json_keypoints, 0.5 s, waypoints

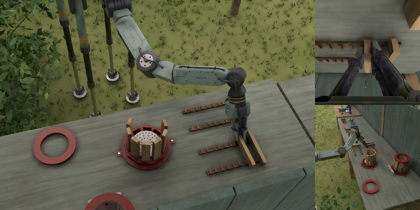R 1009 73 839, 54 -20 -82, 33 94 -1, 13. Base. Camera 1361 -658 2058, -44 37 -82, 59 81 5
{"arm": {"points": [944.1, 96.8, 937.1, 1003.4, 57.8, 839.0, 1014.3, 89.0, 838.7]}, "base": [0.0, 0.0, 0.000]}

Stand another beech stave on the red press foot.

{"arm": {"points": [876.9, 65.3, 995.2, 950.6, 41.3, 903.1, 947.1, 60.4, 897.4]}, "base": [0.1, 0.0, 0.000]}
